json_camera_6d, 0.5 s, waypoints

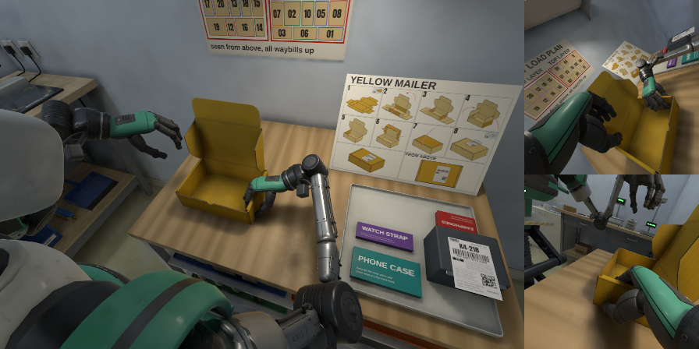R -28 107 703, -35 82 45, -92 -40 1, 4, tips 18 33 124, 22 54 125, 4 51 126, -12 49 122, -28 74 109. L -234 -64 608, 41 48 78, -81 58 7, 30, tips 15 -24 125, 21 -69 126, 4 -69 125, -12 -69 121, -28 -72 109. Base. Camera 1392, -9 -67 -73
{"right": {"position": [-0.028, 0.107, 0.703], "rotation": [-0.193, 0.408, -0.892, -0.915, -0.402, 0.013], "gripper": 0.004, "thumb": [0.018, 0.033, 0.124], "index": [0.022, 0.054, 0.125], "middle": [0.004, 0.051, 0.126], "ring": [-0.012, 0.049, 0.122], "little": [-0.028, 0.074, 0.109]}, "left": {"position": [-0.234, -0.064, 0.608], "rotation": [0.421, 0.658, -0.625, -0.811, 0.581, 0.066], "gripper": 0.030, "thumb": [0.015, -0.024, 0.125], "index": [0.021, -0.069, 0.126], "middle": [0.004, -0.069, 0.125], "ring": [-0.012, -0.069, 0.121], "little": [-0.028, -0.072, 0.109]}, "base": [0.000, 0.000, 0.000]}

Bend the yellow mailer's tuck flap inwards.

{"right": {"position": [-0.028, 0.118, 0.712], "rotation": [-0.198, 0.365, -0.910, -0.908, -0.419, 0.029], "gripper": 0.000, "thumb": [0.017, 0.049, 0.118], "index": [0.021, 0.045, 0.121], "middle": [0.004, 0.044, 0.122], "ring": [-0.012, 0.046, 0.121], "little": [-0.027, 0.073, 0.109]}, "left": {"position": [-0.199, -0.110, 0.586], "rotation": [0.697, 0.493, -0.520, -0.615, 0.784, -0.081], "gripper": 0.026, "thumb": [0.015, -0.026, 0.125], "index": [0.021, -0.066, 0.125], "middle": [0.004, -0.068, 0.125], "ring": [-0.012, -0.067, 0.121], "little": [-0.028, -0.070, 0.109]}, "base": [0.000, 0.000, 0.000]}
